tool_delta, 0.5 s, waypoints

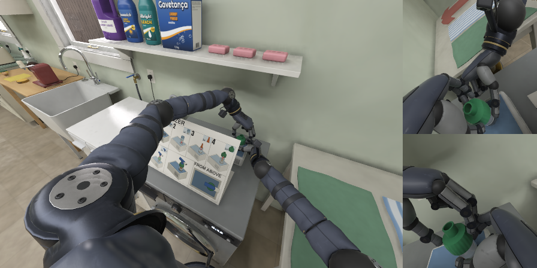R 206 540 520, -55 45 70, 79 0 62, 38, tips 17 16 125, 24 69 125, 6 69 125, -10 43 56, -22 42 51. L 199 497 525, 0 100 0, -90 0 43, 46, tips 18 -16 125, 24 -77 125, 5 -76 125, -10 -43 56, -22 -42 51. Base. Head 42 42. Camera 646, 0 67 74, 100 0 0

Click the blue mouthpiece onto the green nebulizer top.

R500501447500500500531t499488499i500519500m500518500r500497508l500498505 L498516448497500464550t497528498i500475500m501469499r500502506l501502505 B500500500
